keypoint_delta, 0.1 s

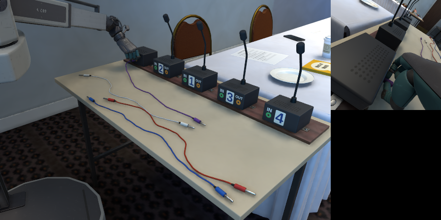R -176 516 1480, 14 98 14, 70 0 -72, 0, tips 12 37 105, 19 57 104, 7 33 70, -8 29 64, -17 31 57. Base. Camera 549, 0 49 87, 100 1 0

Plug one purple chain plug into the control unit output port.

R500500500499501500499501500t501499500i500501499m500500500r500500499l500500501 B500500500
